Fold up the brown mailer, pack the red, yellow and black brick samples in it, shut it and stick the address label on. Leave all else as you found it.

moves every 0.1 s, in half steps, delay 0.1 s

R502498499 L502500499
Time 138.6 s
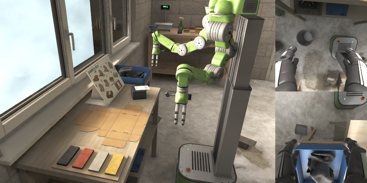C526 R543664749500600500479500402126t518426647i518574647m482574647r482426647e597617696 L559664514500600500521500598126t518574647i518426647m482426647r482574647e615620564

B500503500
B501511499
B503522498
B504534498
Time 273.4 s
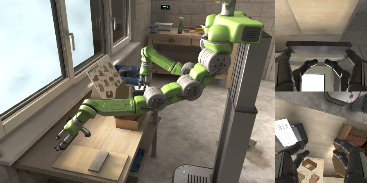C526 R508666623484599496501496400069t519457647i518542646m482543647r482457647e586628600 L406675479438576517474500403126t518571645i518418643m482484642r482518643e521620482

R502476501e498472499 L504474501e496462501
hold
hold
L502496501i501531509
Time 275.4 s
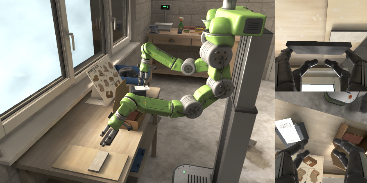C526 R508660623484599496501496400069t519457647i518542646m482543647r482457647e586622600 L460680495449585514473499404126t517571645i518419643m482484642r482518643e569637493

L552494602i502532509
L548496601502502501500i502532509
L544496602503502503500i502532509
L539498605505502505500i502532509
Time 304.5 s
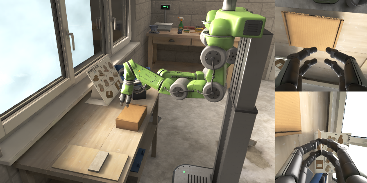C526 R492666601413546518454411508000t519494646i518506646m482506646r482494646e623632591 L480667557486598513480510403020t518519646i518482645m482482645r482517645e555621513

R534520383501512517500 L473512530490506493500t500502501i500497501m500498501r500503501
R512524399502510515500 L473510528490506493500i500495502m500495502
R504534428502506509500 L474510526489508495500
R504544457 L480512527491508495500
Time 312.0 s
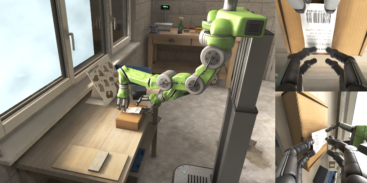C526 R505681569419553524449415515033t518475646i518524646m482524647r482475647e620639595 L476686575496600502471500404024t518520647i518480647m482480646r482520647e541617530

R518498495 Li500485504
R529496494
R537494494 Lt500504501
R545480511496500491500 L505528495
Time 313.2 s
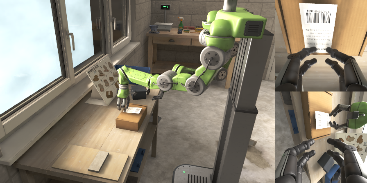C526 R523666583435574519429433521033t518475646i518524646m482524647r482475647e634632599 L476686575496600502471501404025t518520647i518480647m482480646r482520647e541617529

L516516494
L532514488
L546516484i500487503
L552516484t501500500
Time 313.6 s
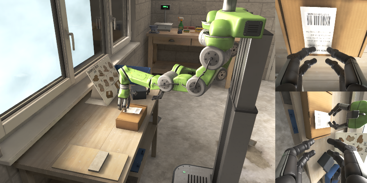C526 R523666584436574519429433522033t518475646i518524646m482524647r482475647e634632599 L477686575495600502471501404028t518522647i518478648m482480646r482520647e543619528

L554514484i500489502
L554514484t500499500
L552514486i500490502
L548512485t500498499i500491502
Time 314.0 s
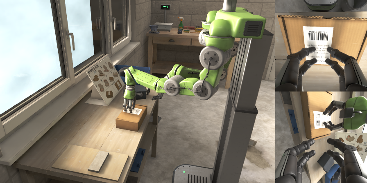C526 R523666583436574519429433521033t518475646i518524646m482524647r482475647e634632599 L488686572495600502472501404029t519522647i518477647m482480646r482520647e552623523

L548512485i500491502
L549512487i500492502
L542512499
L530510519i500492502
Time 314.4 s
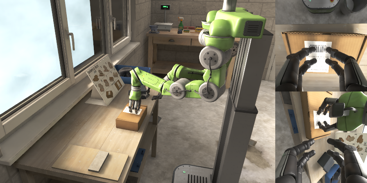C526 R523666584436574519429433522033t518475646i518524646m482524647r482475647e634632599 L496687569495600502472501404026t519520646i518478647m482480646r482520647e559625519

L506510529t499500500i500491503
L481510524
L462508516i500492503
L455508512i500492503
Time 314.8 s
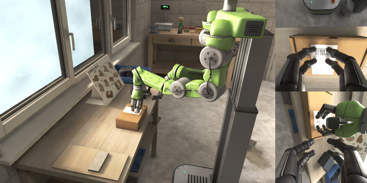C526 R523666583436574519429433521033t518475646i518524646m482524647r482475647e634632599 L499687573495600502471500404025t519520646i518479646m482480646r482520647e558624522

L453508512
L454508510
L454508510i500494502
L454508510i500495502
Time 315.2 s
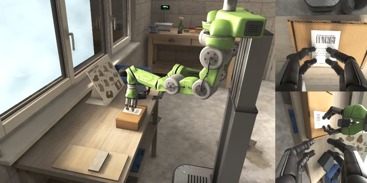C526 R523666584436574519429433522033t518475646i518524646m482524647r482475647e634632599 L488686577496600502471501404027t518520646i518477647m482480646r482520647e550621527

L455508510i500496502
L455506510i500497502
L467508507i500498502
L483508501i500498502
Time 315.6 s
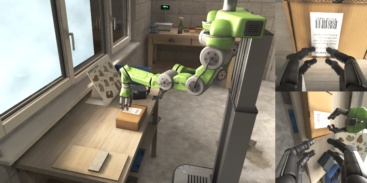C526 R523666584436574519429433522033t518475646i518524646m482524647r482475647e634632599 L479686579496600502471501404027t518520646i518477647m482480646r482520647e542616531

Li500498502
Li500498502
Lt500501500m500498500r500501500
L500484492t500506500i500491501m500493500r500507500
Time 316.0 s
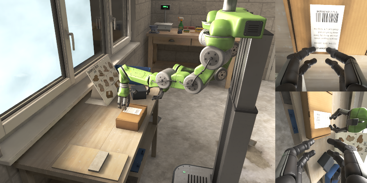C526 R523666584436574519429433522033t518475646i518524646m482524647r482475647e634632599 L477686580496600502471501404026t518520646i518478647m482480646r482520647e540615532

L502444484499498502500t500512500i500484500m500488500r500512500
L509422461505496505500t500511500i500488499m500489500r500511500
L520430424509492507500i500496498
L528446402511490505500
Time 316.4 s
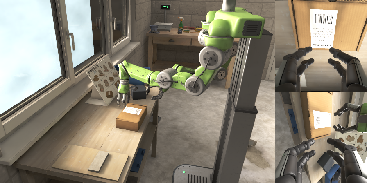C526 R522666584436574519429433522033t518475646i518524646m482524647r482475647e634632599 L477677577494600503473501404049t518531646i518466648m482471646r482530647e543615528

L528450394511490505500
L524454395512490503500i500501500
L523454396512490503500e552510436
Re498500499 L523454396512490503500e549522443
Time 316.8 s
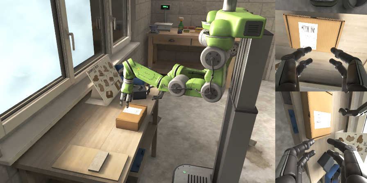C526 R523666583436574519429433521033t518475646i518524646m482524647r482475647e634632599 L482667558489599510478508403050t518533646i518467646m482467646r482532647e556618512

L525454397511490505500
L520466423508492502500
L513482462
hold
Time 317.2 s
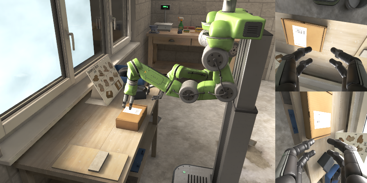C526 R523666583436574519429433522033t518475646i518524646m482524647r482475647e634632599 L487657536484597519486517403050t518533646i518467647m482467646r482533647e566621502

L500500500
hold
hold
hold
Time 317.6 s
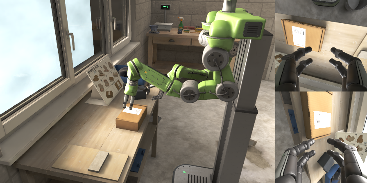C526 R523666584436574519429433522033t518475646i518524646m482524647r482475647e634632599 L487657535485597519486517402050t518533646i518467647m482467646r482533647e566621502

hold
hold
hold
hold
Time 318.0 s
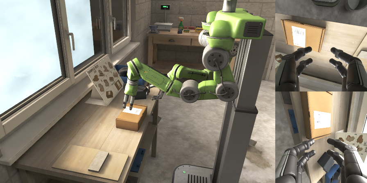C526 R523666583436574519429433521033t518475646i518524646m482524647r482475647e634632599 L487657535485597519486517402050t518533646i518467647m482467646r482533647e566621502

hold
hold
hold
hold
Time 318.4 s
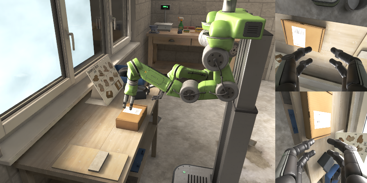C526 R523666584436574519429433522033t518475646i518524646m482524647r482475647e634632599 L487657535485597519486517402050t518533646i518467647m482467646r482533647e566621502

hold
hold
